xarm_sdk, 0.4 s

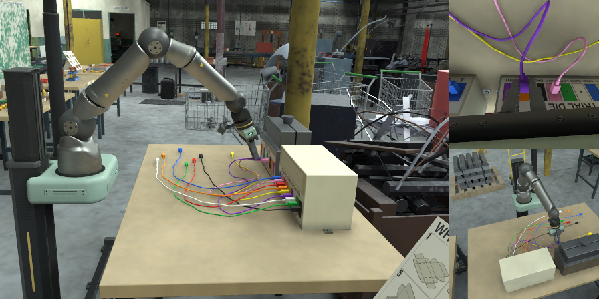R 671 85 97, 38 5 -92, -14 99 0, 14. Base. Camera 408 -1395 533, 9 96 -27, 100 -9 3
arm.set_servo_cartesian([671.1, 85.1, 97.3, 179.9, 22.7, -172.1])
arm.set_gripper_position(106)
base.move(0.0, 0.0, 0.0)

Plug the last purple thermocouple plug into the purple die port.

arm.set_servo_cartesian([690.9, 58.8, 69.2, 180.1, 22.7, -179.9])
arm.set_gripper_position(0)
base.move(0.0, 0.2, 0.0)
